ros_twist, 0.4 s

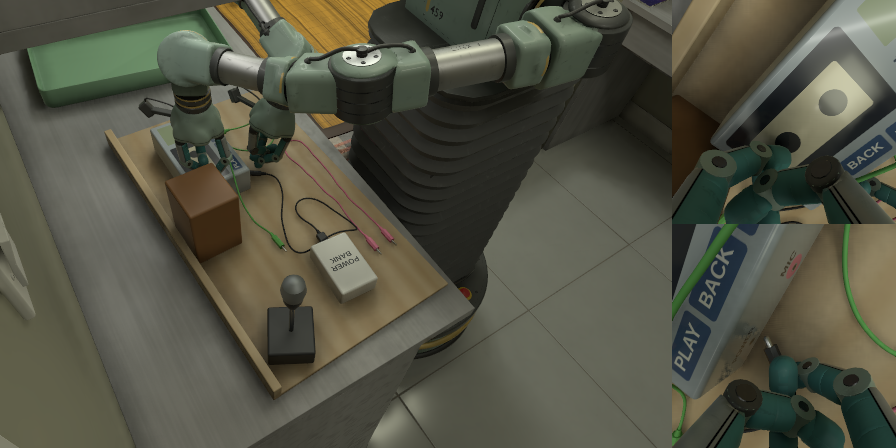R 463 -88 811, 35 3 -94, -93 -6 -35, 14, tips 0 28 101, 0 3 141, 11 -7 128. L 576 -89 857, 0 0 -100, -24 -97 0, 23, tips 0 -28 102, -5 -6 140, -7 -22 140. Base. Camera 786 586 1578, -39 -48 -79, -84 53 10

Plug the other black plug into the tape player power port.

right_twist: {linear: {x: -0.002, y: -0.001, z: 0.000}, angular: {x: 0.00, y: 0.00, z: 0.00}}
right_gripper: {position: 0.016}
right_thumb: {thumb_x: 0.000, thumb_y: 0.000, thumb_z: 0.000}
right_index: {index_x: 0.000, index_y: 0.000, index_z: 0.000}
right_middle: {middle_x: 0.000, middle_y: 0.000, middle_z: 0.000}
left_twist: {linear: {x: 0.000, y: 0.000, z: 0.000}, angular: {x: 0.00, y: 0.00, z: 0.00}}
left_gripper: {position: 0.023}
left_thumb: {thumb_x: 0.000, thumb_y: 0.000, thumb_z: -0.002}
left_index: {index_x: 0.000, index_y: 0.000, index_z: 0.000}
left_middle: {middle_x: 0.000, middle_y: 0.000, middle_z: 0.000}
cmd_vel: {linear: {x: 0.000, y: 0.000}, angular: {z: 0.000}}
